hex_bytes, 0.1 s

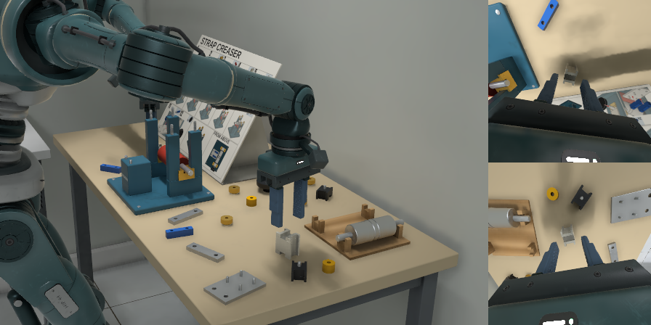R 83 496 1055, 1 100 0, -74 1 -67, 44. L -218 499 1526, -1 100 -1, -7 1 100, 44. Base. Camera 576, 0 35 94, 100 -1 0

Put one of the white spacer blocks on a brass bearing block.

80080080080080080098C7E280588080080081C9A3800800800
